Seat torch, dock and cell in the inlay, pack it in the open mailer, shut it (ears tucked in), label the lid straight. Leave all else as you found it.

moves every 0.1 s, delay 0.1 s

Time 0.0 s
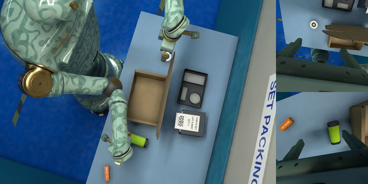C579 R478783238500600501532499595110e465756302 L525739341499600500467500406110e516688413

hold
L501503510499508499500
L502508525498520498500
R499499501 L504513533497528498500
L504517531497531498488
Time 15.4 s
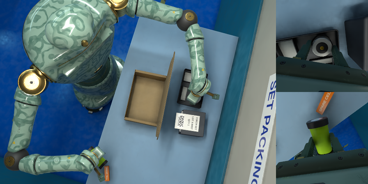C579 R445794225500600500433500426044e373747228 L567807299512599491440500420059e547745375

L500490500
L500472500
L501464503501505501500
L503470507504515504500
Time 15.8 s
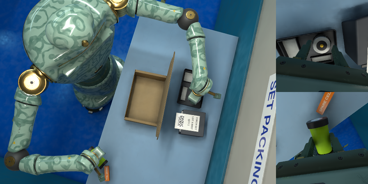C579 R445794225500600500433500426044e373747228 L567798299512599491438500422059e548740375

L508483511507526506500
L513494515508537507500
L515501517507543505500
L517503518504546502500
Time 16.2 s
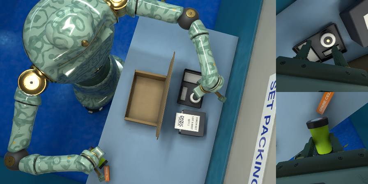C579 R445794225500600500433500426044e373747228 L572794305500600498408499461059e548740374

L518502517502546500460
L518503517501545499460
L513502513500535499465
L506501507500518500500
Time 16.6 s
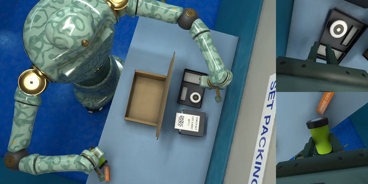C579 R445794225500600500433500426044e373747228 L579796311499600500402499521018e548743377

hold
hold
hold
hold
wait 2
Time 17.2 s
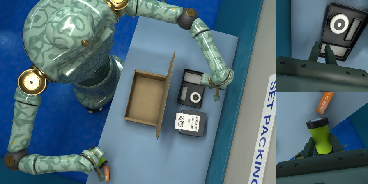C579 R445794225500600500433500426044e373747228 L580796312499600500403499525018e548744377

hold
L499498501
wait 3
L500509500
L500518500500500499500
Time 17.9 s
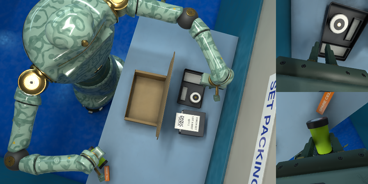C579 R445794225500600500433500426044e373747228 L579795312499600500403499525018e548743377

L500523501
L500522500
L500521500
L499519500500500500482
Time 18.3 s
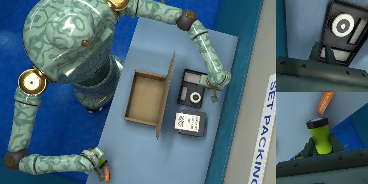C579 R445794226500600500433500426044e373747228 L580805312500600500403500525018e547749376

L499511501
hold
L500501501
R502499501500497500500 L500498500
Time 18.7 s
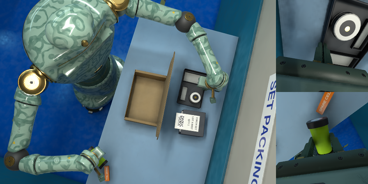C579 R445794225500600500433500426044e373747228 L579809312500600500403500525002e547750376

R511499506500482500500 L500486500
R520499510500466500500 L500471501
R524499512500459500500 L499465507
R525499513500459499500 L499467515
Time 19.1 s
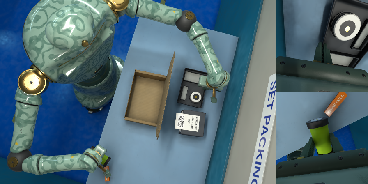C579 R451794228499600500461500408044e380746226 L580802312500600500403500525002e548746378

R521499511500464499500 L499477529e505486530
R516498509500472500500 L499485541e504490542
R509498505500484500500 L498489550e502493548
L498491553
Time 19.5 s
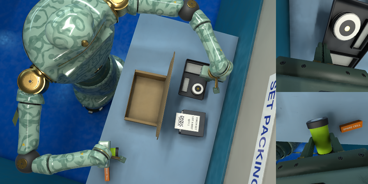C579 R459794232500600500507500400044e387745226 L579793325501600500403501525002e549742394

L497491553
L496491552
L493491551
L489491550
